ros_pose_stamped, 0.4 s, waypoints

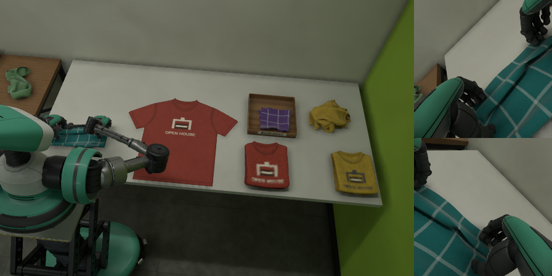R 459 -77 821, 1 0 -100, 99 15 1, 39, tips 15 20 124, 21 74 125, 4 74 125, -12 75 122, -28 77 110. L 438 115 822, 1 0 -100, -99 13 -1, 48, tips 15 -15 124, 21 -79 125, 4 -78 125, -13 -79 121, -27 -81 109. Base. Camera -512 -664 2262, 57 4 -82, 10 -99 2
right_pose: {position: {x: 0.4589, y: -0.0775, z: 0.8208}, orientation: {x: 0.653, y: 0.757, z: 0.002, w: 0.003}}
right_gripper: {position: 0.0393}
right_thumb: {thumb_x: 0.0152, thumb_y: 0.0197, thumb_z: 0.1240}
right_index: {index_x: 0.0208, index_y: 0.0740, index_z: 0.1251}
right_middle: {middle_x: 0.0041, middle_y: 0.0742, middle_z: 0.1248}
right_ring: {ring_x: -0.0123, ring_y: 0.0752, ring_z: 0.1215}
right_little: {little_x: -0.0277, little_y: 0.0774, little_z: 0.1095}
left_pose: {position: {x: 0.4378, y: 0.1146, z: 0.8217}, orientation: {x: -0.660, y: 0.751, z: -0.004, w: 0.004}}
left_gripper: {position: 0.0483}
left_thumb: {thumb_x: 0.0147, thumb_y: -0.0151, thumb_z: 0.1240}
left_index: {index_x: 0.0211, index_y: -0.0787, index_z: 0.1251}
left_middle: {middle_x: 0.0040, middle_y: -0.0780, middle_z: 0.1254}
left_ring: {ring_x: -0.0127, ring_y: -0.0788, ring_z: 0.1212}
left_little: {little_x: -0.0274, little_y: -0.0812, little_z: 0.1093}
base: {forward: 0.0000, left: 0.0000, turn_left: 0.000}

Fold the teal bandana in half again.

right_pose: {position: {x: 0.4588, y: -0.0772, z: 0.8121}, orientation: {x: 0.652, y: 0.758, z: 0.002, w: 0.003}}
right_gripper: {position: 0.0394}
right_thumb: {thumb_x: 0.0152, thumb_y: 0.0202, thumb_z: 0.1242}
right_index: {index_x: 0.0208, index_y: 0.0732, index_z: 0.1251}
right_middle: {middle_x: 0.0041, middle_y: 0.0742, middle_z: 0.1253}
right_ring: {ring_x: -0.0124, ring_y: 0.0755, ring_z: 0.1215}
right_little: {little_x: -0.0277, little_y: 0.0778, little_z: 0.1096}
left_pose: {position: {x: 0.4384, y: 0.1149, z: 0.8128}, orientation: {x: -0.660, y: 0.751, z: -0.005, w: 0.003}}
left_gripper: {position: 0.0481}
left_thumb: {thumb_x: 0.0147, thumb_y: -0.0152, thumb_z: 0.1241}
left_index: {index_x: 0.0212, index_y: -0.0785, index_z: 0.1251}
left_middle: {middle_x: 0.0040, middle_y: -0.0788, middle_z: 0.1251}
left_ring: {ring_x: -0.0127, ring_y: -0.0786, ring_z: 0.1212}
left_little: {little_x: -0.0275, little_y: -0.0810, little_z: 0.1093}
